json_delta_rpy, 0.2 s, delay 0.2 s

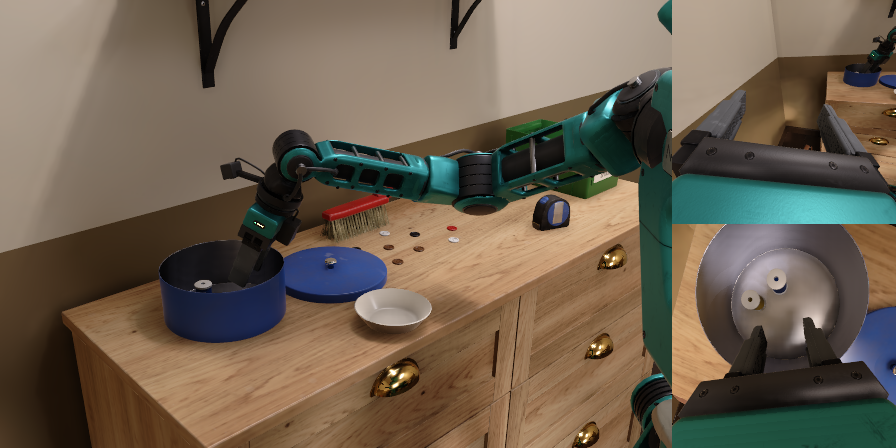R 596 -345 82, 41 -9 -91, -21 -98 0, 49. L 286 370 275, 88 -46 -7, -46 -84 -28, 94. Camera 388 637 557, 6 -93 -37, -100 -6 -1

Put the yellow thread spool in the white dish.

{"right": {"position": {"x": 7.2, "y": 3.8, "z": -0.2}, "rotation": {"roll": -0.2, "pitch": -0.4, "yaw": 0.5}}}
